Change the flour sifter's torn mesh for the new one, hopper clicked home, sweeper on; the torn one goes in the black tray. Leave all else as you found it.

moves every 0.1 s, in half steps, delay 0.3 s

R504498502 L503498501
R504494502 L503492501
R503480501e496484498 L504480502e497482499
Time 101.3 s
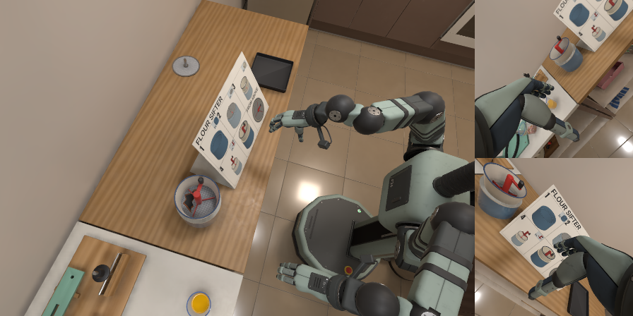C565 R547675354500600500407500537081t513490603i518589604m503590605r489590602e638640357 L548674252501600500593499463080t513510603i518411604m503411605r489410602e622628276

R503464501e497466499 L504464502e497464502
R504452502e496458498 L504450502e497456499
R504446502e495462493 L504446502e501458494
R504450499e497462495 L503450501e499458496
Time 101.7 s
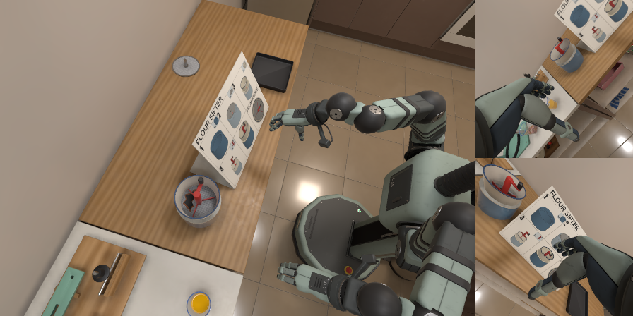C565 R547672354500600500407500537081t513490603i518589604m503590605r489590602e638639357 L548671252501600500593499463080t513510603i518411604m503411605r489410602e622627275

R503458501e497460499 L502456499e497460499
R504468502e497460507 L503466501e493462505
R504482502e498472508 L504482502e495474506
R504496502
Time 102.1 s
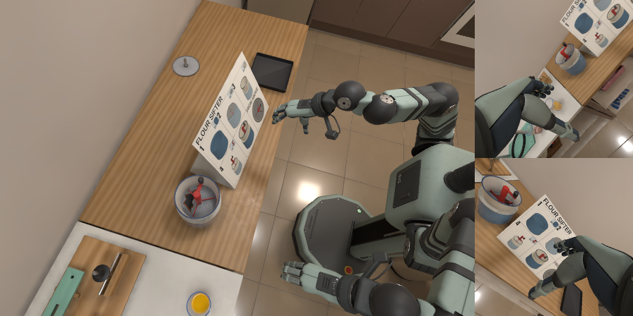C565 R547661354500600500407500537081t513490603i518589604m503590605r489590602e638629356 L548660252501600500593499463080t513510603i518411604m503411605r489410602e622617275

hold
hold
hold
hold
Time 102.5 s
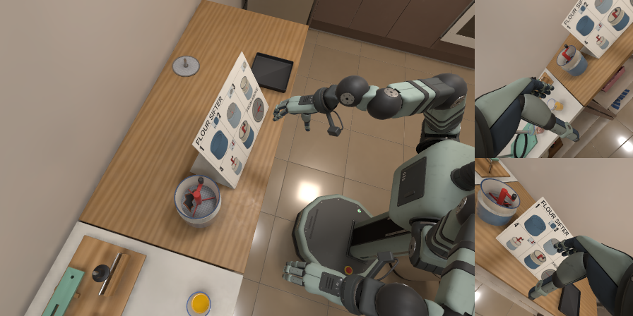C565 R547658355500600500407500537081t513490603i518589604m503590605r489590602e638623358 L548657252501600500593499463080t513510603i518411604m503411605r489410602e622611276

B502503498
B508510494
B515519489
B521528484
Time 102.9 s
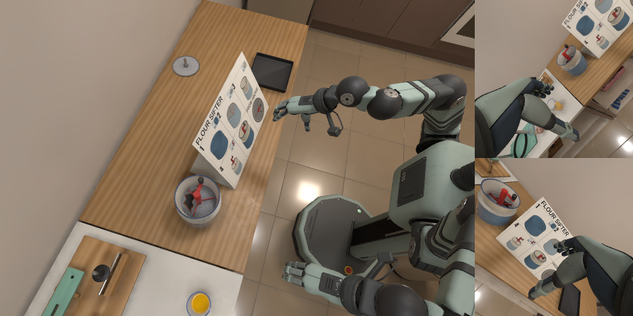C565 R547658354500600500407500537081t513490603i518589604m503590605r489590602e638623357 L548657252501600500593499463080t513510603i518411604m503411605r489410602e622611276

B526536479
B531542476
B535546473
B539549471
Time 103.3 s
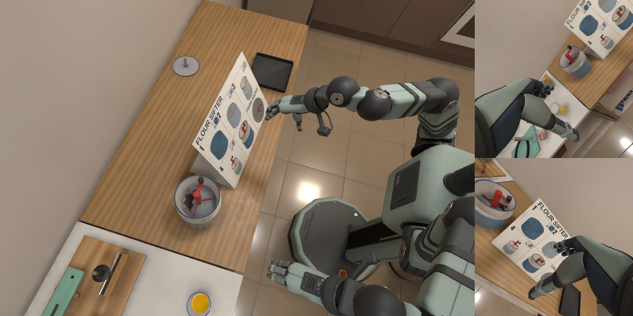C565 R540658354500600500409500540081t513490603i518589604m503590605r489590602e631624354 L537657252501600500591499459080t513510603i518411604m503411605r489410602e612612273

B541552469
B541553468
B540552469
B538550470
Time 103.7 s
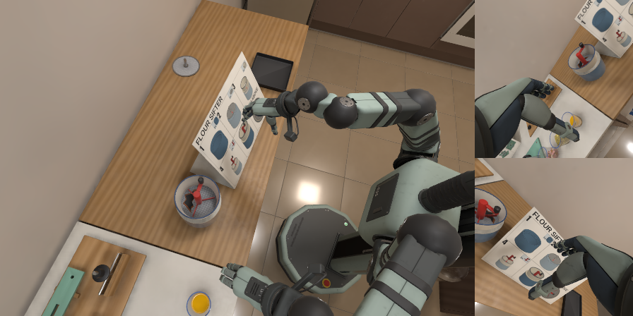C565 R521658352500600500412500548081t513490603i518589604m503590605r489590602e614623345 L510657250501600500588499452080t513510603i518411604m503411605r489410602e589612266

B536547472
B532542475
B528536479
B522529483
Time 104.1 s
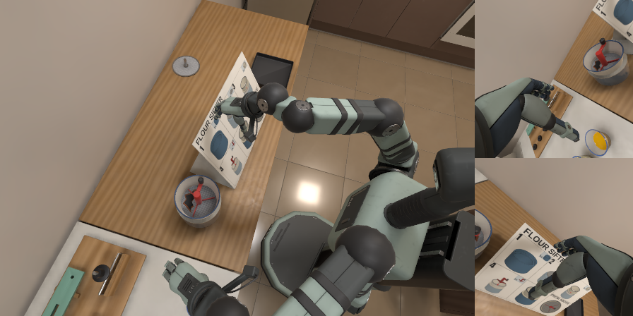C565 R501658353500600500417500556081t513490603i518589604m503590605r489590602e593623337 L480657252501600500583499444080t513510603i518411604m503411605r489410602e560611260

B516522488
B509513493
hold
hold
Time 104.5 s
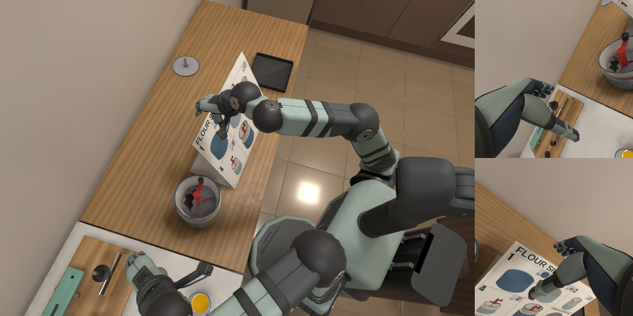C565 R488658354500600500421500561081t513490603i518589604m503590605r489590602e578623333 L461657255501600500579499439080t513510603i518411604m503411605r489410602e540611259

L507496503
hold
hold
hold
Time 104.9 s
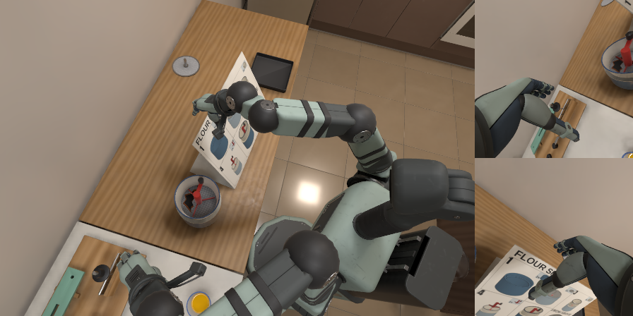C565 R487658354500600500421500562081t513490603i518589604m503590605r489590602e575623332 L460657256501600500579499438080t513510603i518411604m503411605r489410602e537611258

hold
hold
hold
hold
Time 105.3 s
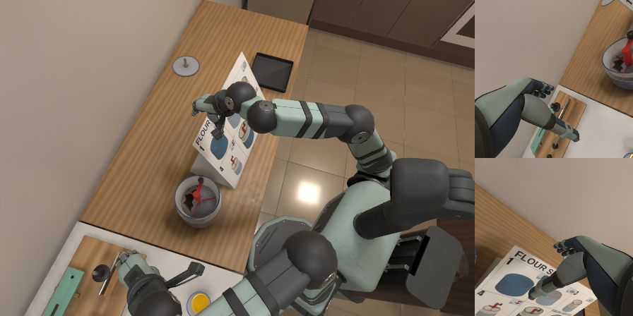C565 R486658354500600500421500561081t513490603i518589604m503590605r489590602e575623331 L458657256501600500579499438080t513510603i518411604m503411605r489410602e536612258

R509502482500494500500t500502501i500498501m500498500r500498500 L502502503503508501500t500498501i500502501m500502500r500503500
R514504461500486500500t500506501i500494501m500494500r500494500 L501506509506516501500t500495501i500506501m500506500r500506500e495496479
R519506443501476502500t500509501i500491501m500491500r500491500 L505510511508524504500t500491501i500509501m500509500r500509500e496494466
R522510436501470502500t500510500i500490500m500489500r500490500 L508514512511530505500t500490500i500510500m500511500r500510500e491496455
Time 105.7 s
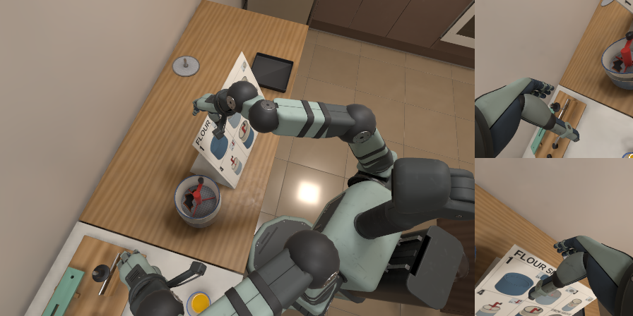C565 R487658354500600500421500561081t513490603i518589604m503590605r489590602e575623332 L459657256501600500578499438080t513510603i518411604m503411605r489410602e536611258

R519514436498466501500t500510500i500490500m500489500r500489500 L507516514511534505500t500489500i500510500m500511500r500511500e484500448
R510518437498464501500t500505500i500498500m500497500r500494500 L505520511509536503500t500495500i500502500m500503500r500506500e479502444
R501524441501464502500t500512500i500494500m500497500r500494500 L504522509509536503500t500489500i500506500m500504500r500506500e475506442
R496528442501462502500t500502500i500499500r500499500 L505524507512536504500t500498500i500501500m500501500r500501500e472510439
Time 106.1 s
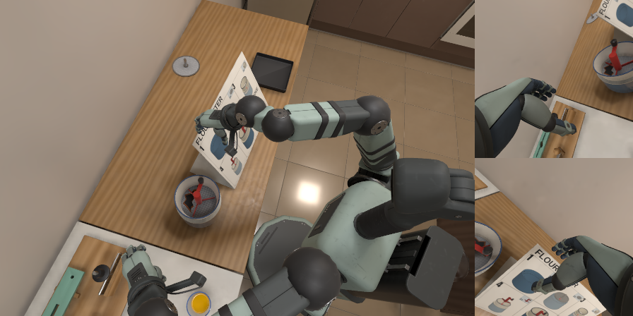C565 R490660341499600501411499545066t513500604i518578605m503579605r490579602e581619335 L460660258499600506565506424066t513500604i518422605m503421605r490421602e535610251

R492530442498462501500t500503500i500496500m500495500r500497500 L507524503512536504500t500497500i500504500m500505500r500503500e470514438
R487530446498464501500t500508500i500496500m500497500 L508524502512536504500t500489499i500506500m500504500e468518439
R481538448498464501500t501523496i500488499m500494499 L508524502512536504500t501475496i500514499m500508499e465524442
R475546447500462500500t500499500i500499500m500498500 L509526499512536504500t500501500i500501500m500501500e463530443
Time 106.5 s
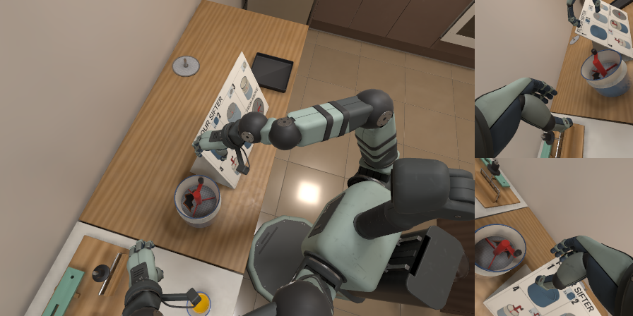C565 R489666328498600501402498519053t513508605i518573605m503575605r490573602e584618339 L460665260500599515542514410053t513492605i518427605m503426605r490427602e530611238

R469554451501466502500 L509530496511536505500t500510501i500496500e461534447
R468558457499470503500 L509532496511536505500e459538448
R478552471498478501500 L511534495512536504500e460544445
R490538485498488501500 L513538494512534504500e461550444
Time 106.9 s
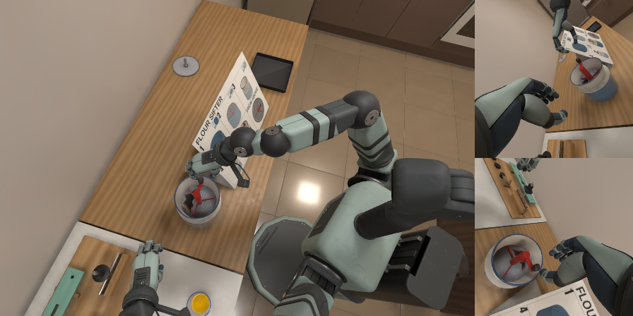C565 R484675316498600500400498491038t513518604i518567605m503570605r490571602e579622341 L461671260502597524516523404036t513481604i518434605m503431605r490429602e523616226

R498520494 L513544491509534503500e463554450
L513546491509532503500e463554457
L512544492508524502500e468546468
L508538494506516501500e481536479
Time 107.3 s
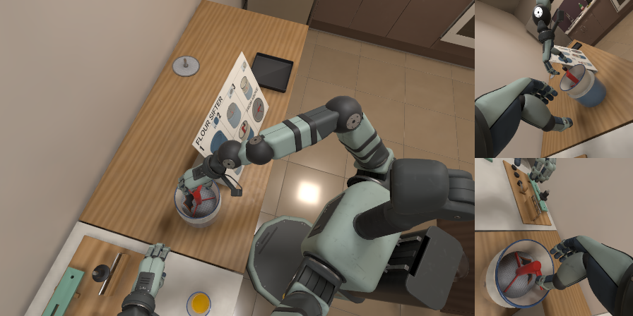C565 R479685311497600499403497478049t513509605i518570605m503570605r490571602e572628341 L463679259506595531489532406049t513492605i518430605m503429605r490429602e515625214

L506520498e489520488
hold
L506498501
hold
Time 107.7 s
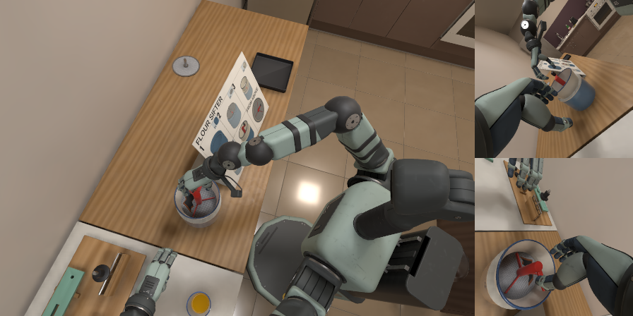C565 R479686311497600499403497478049t513509605i518570605m503570605r490571602e571628341 L464688257511593535474536411050t513492605i518430605m503429605r490429602e510634207

hold
hold
hold
hold
R506498501 L506496501
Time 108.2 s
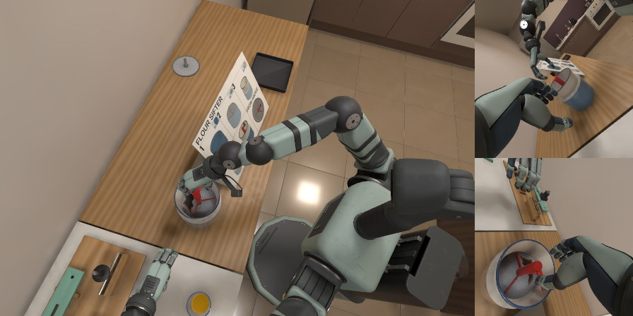C565 R479685311497600499403497478049t513509605i518570605m503570605r490571602e571628341 L464688258511593535474536411050t513492605i518430605m503429605r490429602e510634207

hold
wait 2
R502516499t500504500i500497500m500496500r500497500
R498538497t500506500i500495500m500495500r500495500
R498556497m500495500r500495500
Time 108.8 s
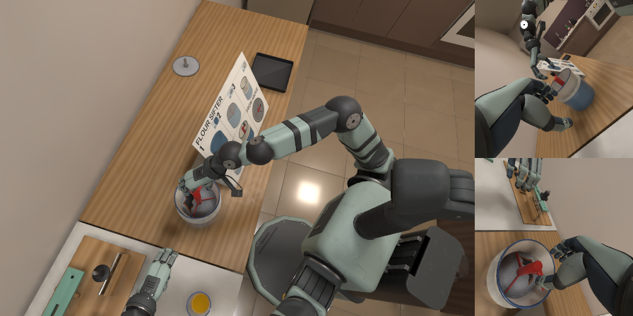C565 R479685311497600499403497478049t513509605i518570605m503570605r490571602e571628342 L465688258511593535474536411050t513492605i518430605m503429605r490429602e510634207

R502564499t500504500i500495500m500495500r500495500
R503552501501498502500t500504500i500495500m500495500r500495500
R504534502t500504500i500495500m500495500r500495500 L506498501
R506516501500500500500t500504500i500494500m500495500r500495500
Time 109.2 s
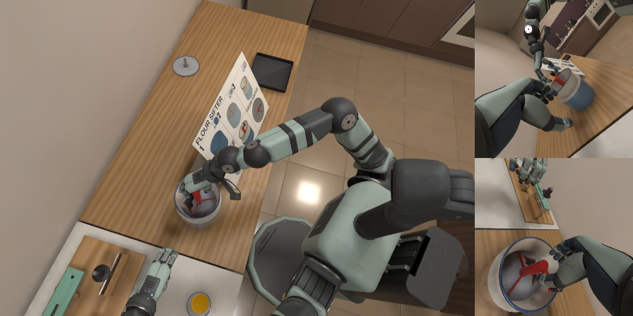C565 R478693310497600499403497478040t513513605i518566606m503566605r490567602e569630342 L465688258511593535474536411050t513492605i518430605m503429605r490429602e510634207

Rt500504500i500494500m500495500r500495500
R503498501t500504500i500494500m500495500r500495500
Rt500505500i500494500m500495500r500495500
R503498501t500505500i500494500m500495500r500495500
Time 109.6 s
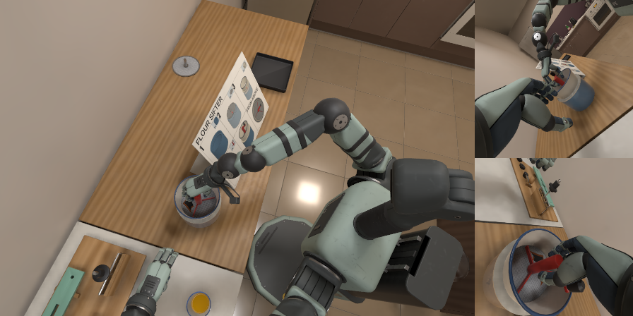C565 R478701310497600499403496477030t513517605i518560606m503560605r490561602e567633344 L465688258511593535474536411050t513492605i518430605m503429605r490429602e510634207

Rt500505500i500498500m500495500r500495500
Rt500502500m500500499r500495500
Rt500508498i500494498m500498499r500493500
Rt501515495i499489496m500495498
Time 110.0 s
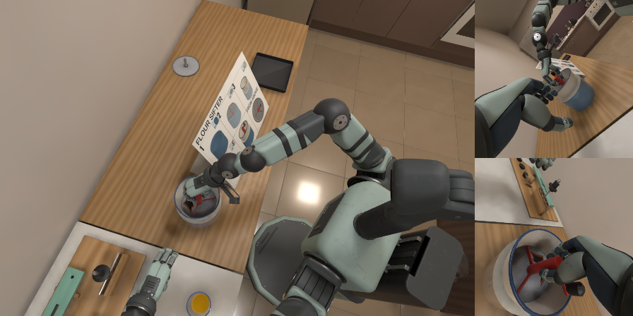C565 R478701310497600499403497477019t513522605i518554606m503555606r490555602e567633344 L465688258511593535474536411050t513492605i518430605m503429605r490429602e510634207

Rt502521492i499485495m500492497
Ri499486495
Ri500486495m501492497r500499500
Rt501512496i500489497m501493498
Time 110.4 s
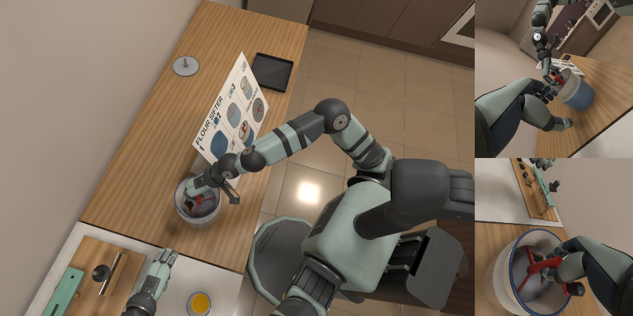C565 R478701310497600499403497477017t513525604i518553606m503554605r490548602e567633344 L465688258511593535474536411050t513492605i518430605m503429605r490429602e510634207

hold
Rt501513496 Lt500499500i500501500m500501500r500501500
R504482499m500494498 Lt500496500i500504500m500505500r500505500
R506462501 Lt500495500i500505500
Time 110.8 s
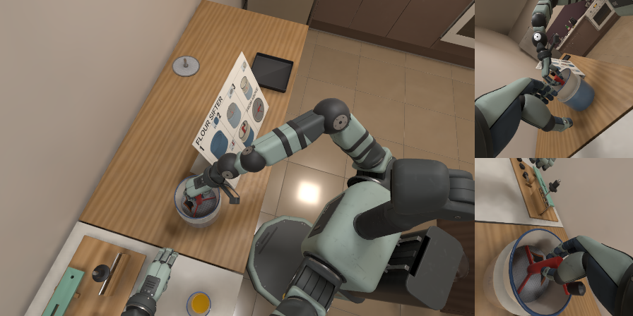C565 R478701310497600499403497477015t513525604i518552605m504554605r490546602e567633344 L465688258511593535474536411050t513492605i518430605m503429605r490429602e510634207

R504434502t501515495 Li500505500m500505500r500505500
R504414499 Lt500496500i500505500m500505500r500505500
R509410496t501518494i499489496m500493497 Lt500496500i500504500m500504500
R516416491500498500500t502519494i499488496 Lt500499500i500501500m500501500r500503500
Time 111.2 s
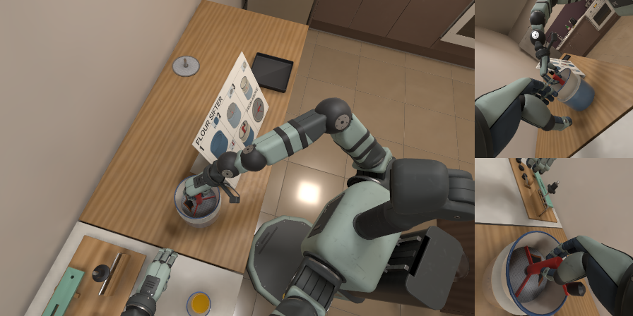C565 R478697310497600499403497477016t513524604i518552606m503553606r490546602e568632343 L465688258511593535474536411043t513489605i518433605m503433605r490432602e510634207

R536426482500494500500t502520493i499487495m500492497 L506498515500502500500t500487498i500507499m500504499
R559436469500490500500 L509498535500506500500t500498500i500501500m500501500
R578456458500488500500 L514498559498512501500
R585476451500486500500e543474514 L517498578499516503500
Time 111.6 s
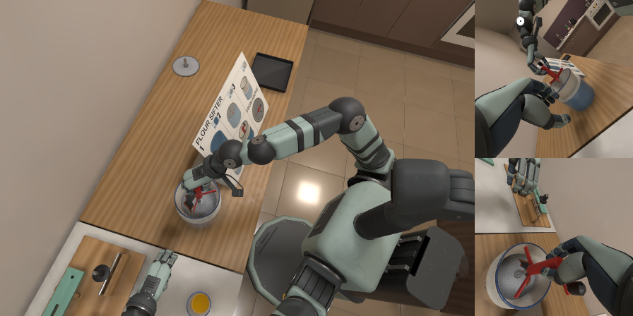C565 R480679309497600499403496477015t513525604i518552606m503553606r490546602e573626339 L465688258511593535474536411035t513485605i518437605m504438605r490437602e510634207

R583506448500486500500e534484518 L517500592501520502500
R576536448500488500500e523492516 L518504597500522500500
R560562454500490500500 L516512591500520500500
R548578464500492500500 L515520582500518500500
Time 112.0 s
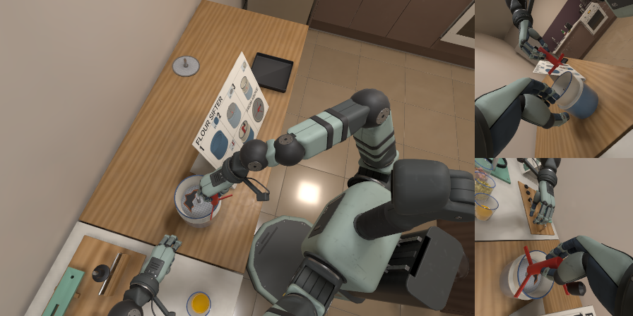C565 R494669300496600499405496468015t513525604i519551605m503553606r490546602e584618341 L467688269513593533466536413031t513482605i518439605m504439605r490438602e507632214

R535590473499492498500 L512524560501514502500
R525596480 L509524535501508502500
R518600488500498500500 L506516515
R513598491500498500500
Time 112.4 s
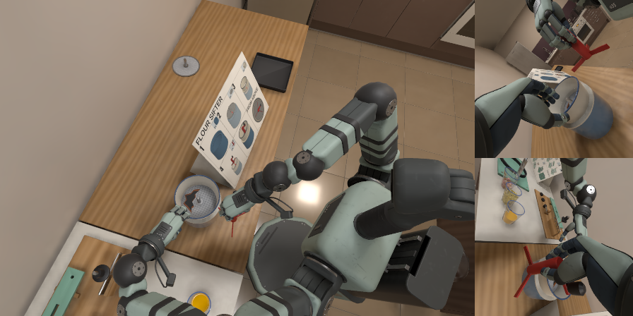C565 R508682291496600499408496461015t513525604i519551605m503553606r490546602e586618344 L470691289518594530453535419031t513483605i518439605m504439605r490438602e500634226

R509592496500498500500e451536500 L504498499
R504584499e452538501 L504498499500500500500
R503570501e460534498 L504498502
R503552501
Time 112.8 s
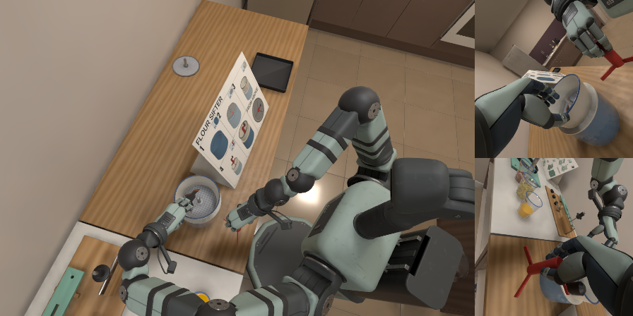C565 R511703287497600498409497459015t513525604i519551605m503553606r490546602e578623344 L471695294519593530450536421031t513483605i518439605m504439605r490438602e498636230

R504536502
R504524502
R503512501
hold
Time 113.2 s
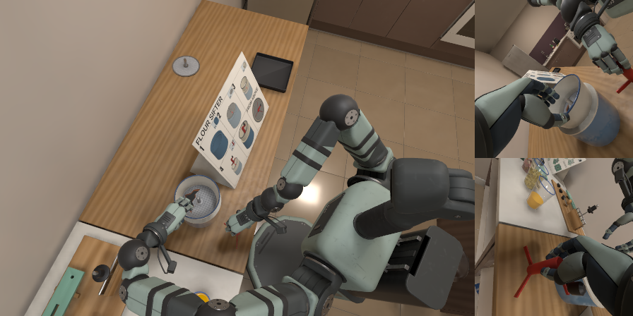C565 R511719287497600498409497458015t513525604i519551605m503553606r490546602e570630343 L471695294519593530450536421031t513483605i518439605m504439605r490438602e498636230

R503500501
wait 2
R503502501t502512497i499492498m501495498 L505516497t500497500i500503500m500503500r500503500
Rt500502500i500499500m500499500 L507532495t500495500i500505500m500505500r500505500
Rt500499500i500501500m500501500r500501500 L507542503t500495500i500505500m500505500r500505500
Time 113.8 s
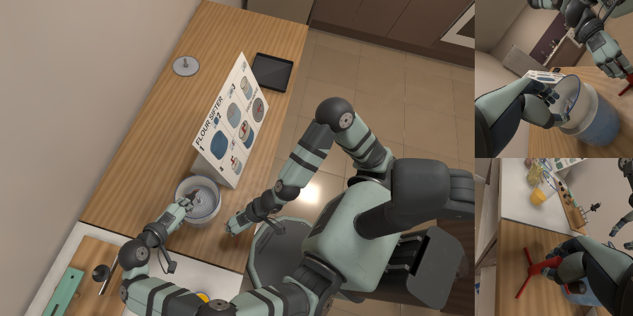C565 R511722287497600498409496458015t513525604i519551605m503553606r490546602e568631343 L471695294519593530450536421031t513483605i518439605m504439605r490438602e498636230

L507544507t500494500i500505500m500505500r500505500
Rt500500499i500501500m500501500r500502500 L506538505t500495500i500505500m500505500r500505500
Rt500499500m500501500r500502500 L505524504t500495500i500505500m500505500r500505500
R504500499t500496500i500504500m500504500r500505500 L504512502t500495500i500506500m500505500r500505500
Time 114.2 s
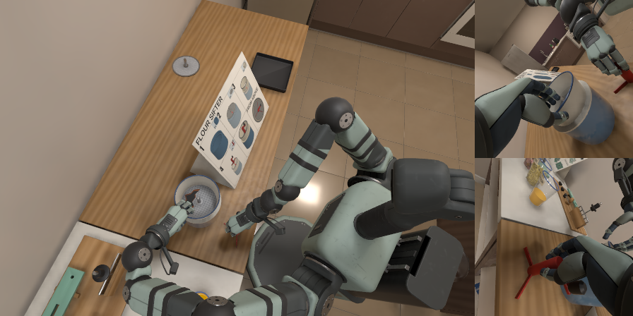C565 R511722287497600498409496458018t513523605i519552606m503554606r490546602e568632343 L472701293519593530450536421023t513479605i518443605m504443605r490442602e497637232

Rt500492500i500510499m500507499r500510500 Lt499495500i500506500m500505500r500505500
Rt500490500i499512499m500509499r500515500 Lt499495500i500506500m500505500r500505500
R503496501i499510500m501509500 Lt500494500i500506500m500505500r500505500
R503480501t500496500r500510500 Lt500494500i500506500m500505500r500505500
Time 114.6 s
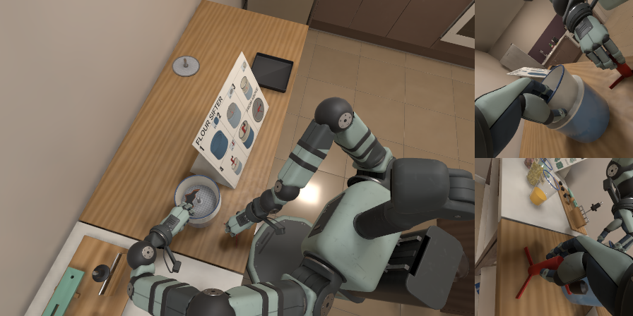C565 R511723287497600498409497458021t513522604i519554606m503556606r490549602e568632343 L472707294519593530450536421012t513473605i518449606m504449605r490448602e495638234

R503460501 Lt500498499i500503499m500501499r500506500
R503438501 Lt502485494i499509496m500503498r500506500
R503428501 Lt504471485i499516492m500506496r501505498
R503438501 Lt506463476i498521488m501509495r501507496
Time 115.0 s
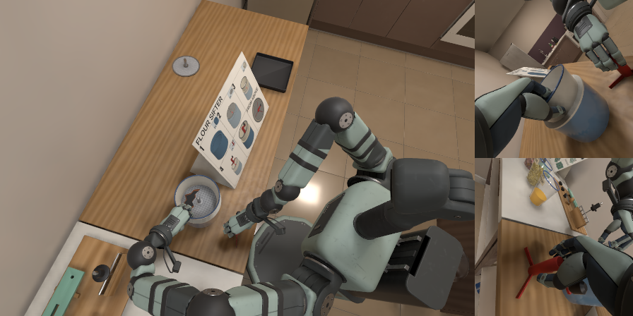C565 R512721287497600498409497458041t513512604i518566606m503566605r490564602e569631343 L472707294519593530450536421001t513468605i518455606m504455606r490454602e495638234

R503456501 Lt505464477r501508496
R503478501 Li500521488m500509495r501507496
R503492501 Lt505465478
L506492501r502508496
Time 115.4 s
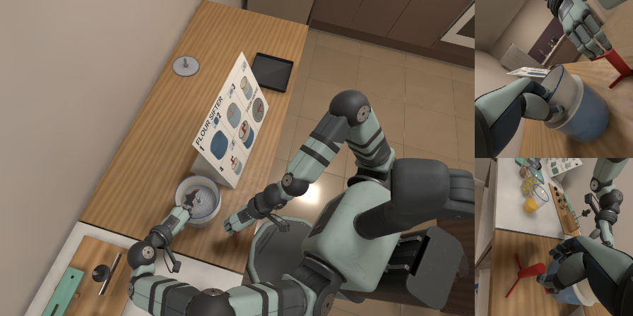C565 R512708287497600498409496458043t513512604i518567606m504567606r490567602e576625344 L472707294519593530450536421000t513466604i516456605m504457604r490455603e495638235

L504488502m502508496r501507497
hold
hold
L503498501
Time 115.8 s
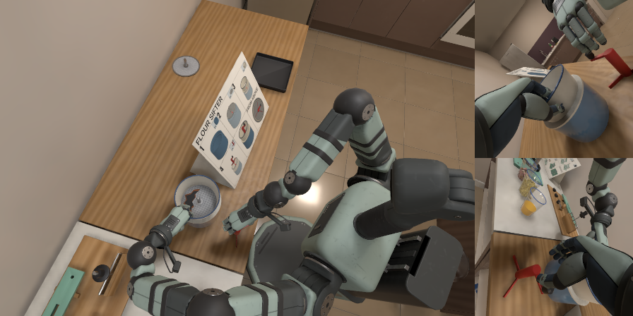C565 R511705287497600498409497458043t513512604i518567606m504567606r490567602e577624344 L472707294519593530450536421000t513466604i518457605m501457604r489456603e495638235

hold
Lt504466478r501507497
hold
hold
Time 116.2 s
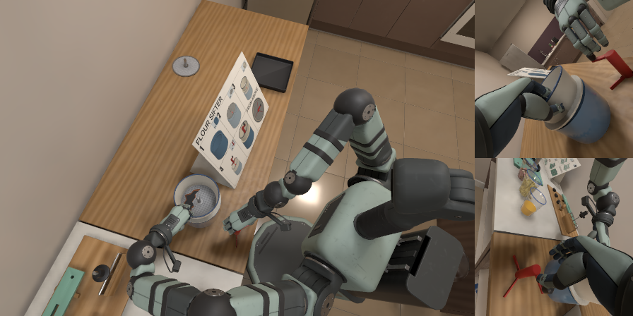C565 R512705287497600498409496458043t513512604i518567606m504567606r490567602e577624344 L472706295519593530450536421000t513466604i518456605m502457604r489456603e496638234

Rt500504501i500496500m500496500r500496500 L503484501
Rt500506501i500495500m500495500r500495500 L502470499t503466479i498522488m503509495r502508496
Rt500502500i500498500m500497500 L503452501
Rt501511498i500493499m500497499 L504438499
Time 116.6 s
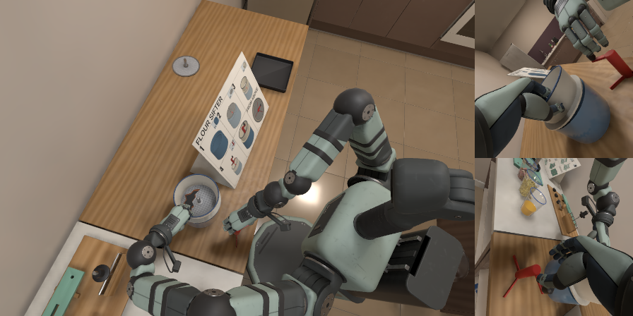C565 R511705287497600498409496458043t513512604i518567606m504567606r490567602e577624344 L472706294519593530450536421000t514465604i518456605m501457604r489456603e496638234

Rt500502500i500498500m500498500 L504430495t501467479i498523487m498507495r501505497
Ri500499500 L501434484502496499500
L497450456502490499500
Rt500498500 L491468426500484500500
